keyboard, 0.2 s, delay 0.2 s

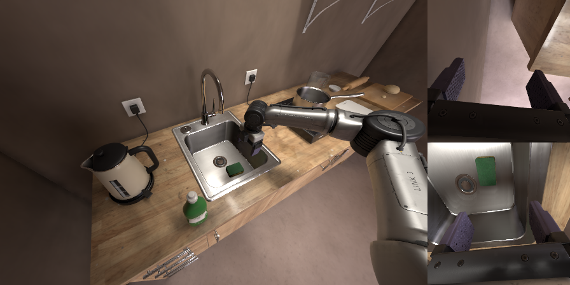R 152 492 429, 0 100 0, 50 1 -87, 84. L -562 389 -11, 0 100 0, 88 0 47, 94. Base. Camera 1520, 0 74 67, 100 0 0

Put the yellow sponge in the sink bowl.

esc
